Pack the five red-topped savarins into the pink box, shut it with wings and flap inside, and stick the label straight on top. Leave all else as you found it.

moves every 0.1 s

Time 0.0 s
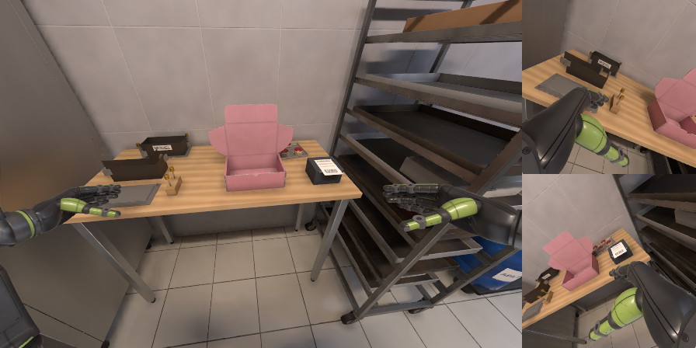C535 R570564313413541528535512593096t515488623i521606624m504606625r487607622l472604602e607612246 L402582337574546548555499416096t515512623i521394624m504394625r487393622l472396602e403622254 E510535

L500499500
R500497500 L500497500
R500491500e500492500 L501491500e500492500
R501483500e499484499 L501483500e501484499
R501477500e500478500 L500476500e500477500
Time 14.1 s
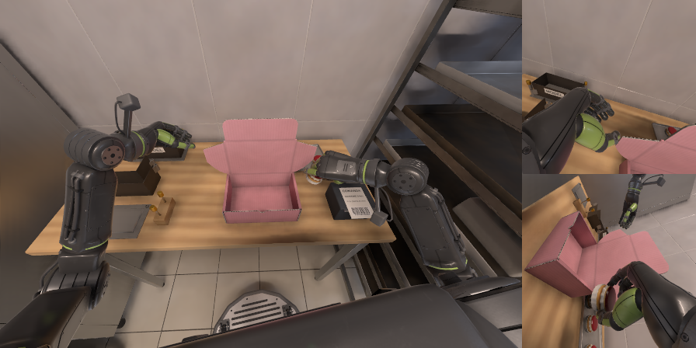C549 R541603340487580559405473517030t514516624i515576625m506545566r490542558l478540553e604612256 L446581355567564538550500413029t515475624i521431625m504432625r488431622l472429609e405607267 E489549

R445504498498511490500e472511541
R445505499498511490500e458515547
R444505500498511490500t501507499e445515548
R445506500498511490500e438512543 L499499498
R447507500498511490500
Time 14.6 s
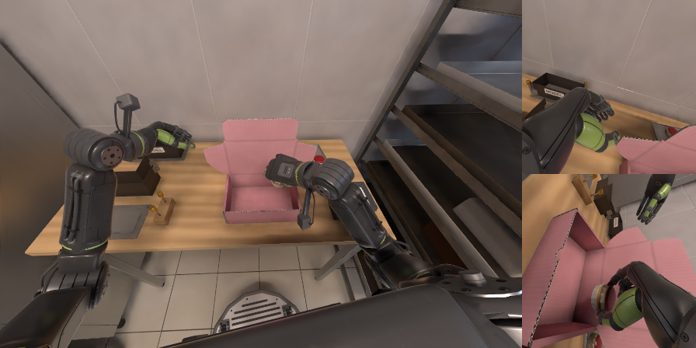C549 R512607340515582555407492537029t515516624i515576625m506545566r490542558l478540553e580618279 L446582354567564538550500413029t515475624i521431625m504432625r488431622l472429609e405607266 E489549

R452512500499510491500
R467523500500506494500
R483533499500503497500
R495539499
R500538499
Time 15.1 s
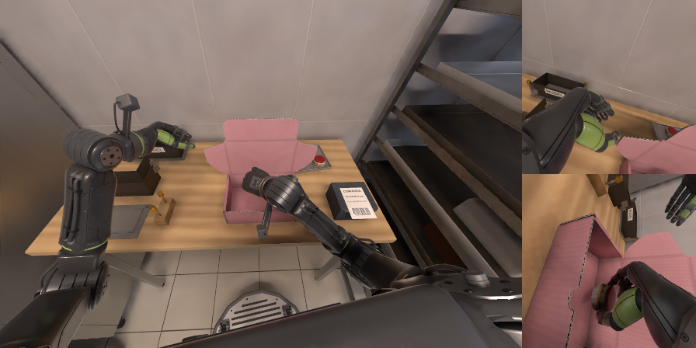C549 R500623340526581552411500545029t515516624i515576625m506545566r490542558l478540553e567622280 L446581354567564538549500413029t515475624i521431625m504432625r488431622l472429609e405607266 E489549

R502532499
R501525499
R500517499
R501510500
R501504499
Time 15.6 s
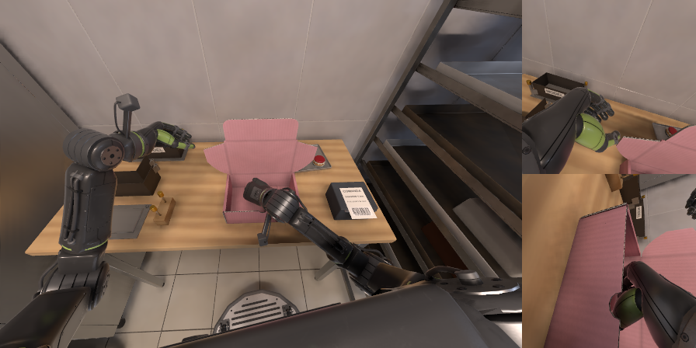C549 R500633340526581553410500544029t515516624i515576625m506545566r490542558l478540553e571624274 L446582354567564538550500413029t515475624i521431625m504432625r488431622l472429609e405607266 E489549

hold
hold
Rt501506500
R501498500t501503500i500497500
R501495500t500499500i500501500
R501488499t500498500i500502500
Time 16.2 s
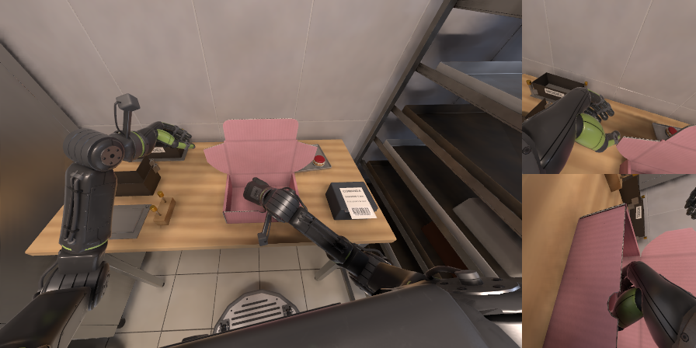C549 R500632340526581553410500544031t515515624i515577626m506545566r490542558l478540553e571624274 L446582354567564538549500413029t515475624i521431625m504432625r488431622l472429609e405607266 E489549

R501479499t499496500i500504500
R501467499t500489500i500512500m500499503r500500502l500500502
R502459499i500512500m500499505r500498503
R508456499499500500500m500500506r500497504l501498503
R518459499498500500500m500500505r500498503l501498503
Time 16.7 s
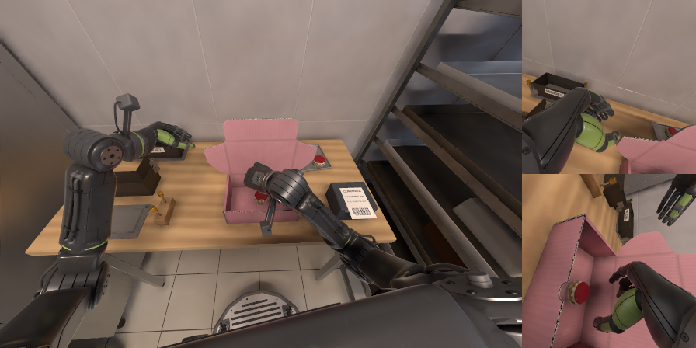C549 R503613340525581552410500544048t515504624i515590626m506544571r490539562l479539555e567621283 L446582354567564538550500413029t515475624i521431625m504432625r488431622l472429609e405607266 E489549

R536470499496499500500m500500504r500500502l501499503
R552481499495499501500r500500502l500500502
R560487499494499502500r500500502l500500502e540493491
R561489499494499501500r500500502e540492488
R560489499494499501500e539489487
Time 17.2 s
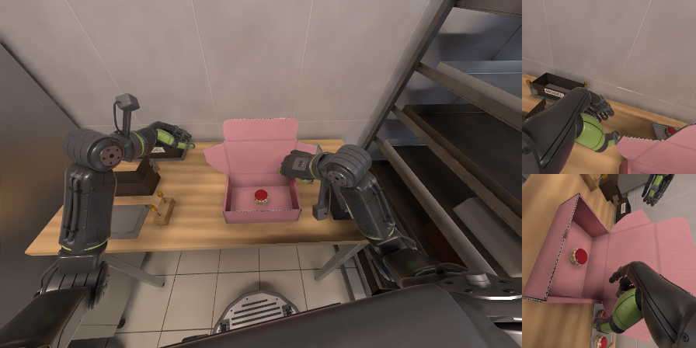C549 R531604339522587545409502542048t515504624i515590625m506544574r490539565l479539559e582616283 L446581354567564538549500413029t515475624i521431625m504432625r488431622l472429609e404607266 E489549

R559488500493499501500r500501501l500500501e537487486
R558489501493498501500e540483484
R558490503494498501500e544477482
R557492511496496502500
R552494522499493503500
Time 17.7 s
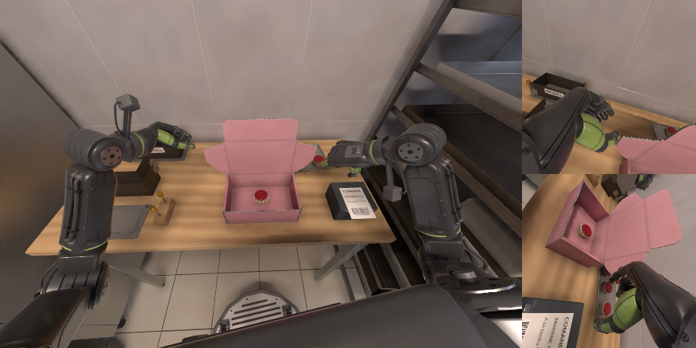C549 R562600342516591537407502536048t515504624i515590625m506544574r490540566l479539559e603607274 L446582354567564538549500413029t515475624i521431625m504432625r488431622l472429609e404607266 E489549

R539500536503490504500
R524506547507489505500
R508510553509488504500e488500521
R495512553510487504500e481501528
R483514550508488503500
